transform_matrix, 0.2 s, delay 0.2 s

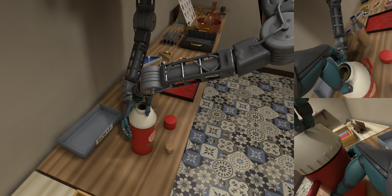R 385 82 109, -2 88 -47, 100 3 0, 96, tips 15 -14 122, 21 103 125, 5 101 126, -12 97 123. L 380 101 253, 1 1 -100, 38 92 1, 70, tips 15 -4 124, 24 -89 125, 7 -89 125, -10 -40 66. Base. Camera 815 550 802, -55 -55 -63, -72 70 3
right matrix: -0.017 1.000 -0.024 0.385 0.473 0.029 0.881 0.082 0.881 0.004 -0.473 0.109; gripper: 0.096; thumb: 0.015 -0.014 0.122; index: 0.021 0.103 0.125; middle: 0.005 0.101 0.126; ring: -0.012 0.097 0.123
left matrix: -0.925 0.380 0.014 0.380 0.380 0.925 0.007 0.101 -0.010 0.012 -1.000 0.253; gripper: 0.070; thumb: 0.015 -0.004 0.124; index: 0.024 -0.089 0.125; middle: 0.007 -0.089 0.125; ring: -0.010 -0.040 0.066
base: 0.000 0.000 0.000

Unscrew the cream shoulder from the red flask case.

right matrix: -0.020 1.000 -0.022 0.385 0.474 0.029 0.880 0.082 0.880 0.007 -0.474 0.108; gripper: 0.086; thumb: 0.013 0.032 0.123; index: 0.022 0.073 0.129; middle: 0.004 0.078 0.125; ring: -0.012 0.090 0.124
left matrix: -0.230 0.973 0.011 0.380 0.973 0.230 0.002 0.100 -0.001 0.011 -1.000 0.254; middle: 0.007 -0.090 0.125
base: 0.000 0.000 -0.001
